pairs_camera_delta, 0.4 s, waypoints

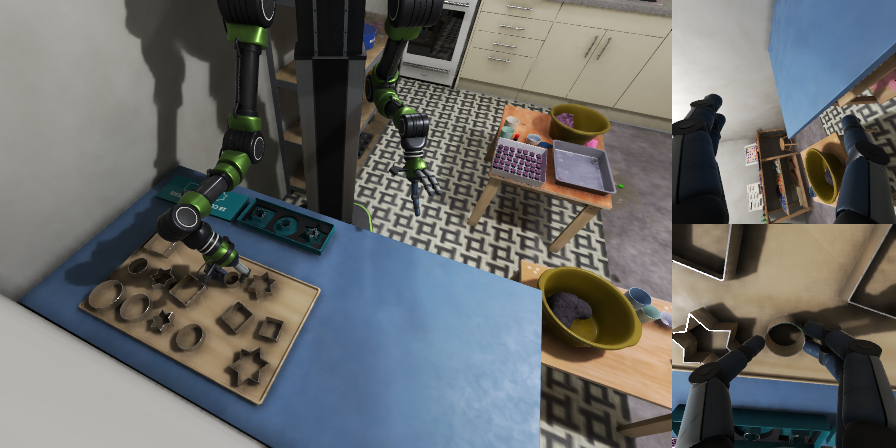R -296 150 881, -1 64 77, -98 -16 11, 42, tips 0 -30 146, 12 30 147, -12 29 147. L 267 -66 931, 16 92 -35, -7 36 93, 126, tips 0 75 145, 12 -74 147, -12 -74 147. Base. Camera 1612, 1 -64 -77

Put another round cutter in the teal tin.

R: position x=+0 y=+1 z=+0 grip=-19 thumb thumb_x=+0 thumb_y=+8 thumb_z=-2 index index_x=+0 index_y=-7 index_z=-2 middle middle_x=+0 middle_y=-7 middle_z=-2 | L: position x=+0 y=+0 z=+0 | base forward=+0 left=+0 turn_left=+0.0
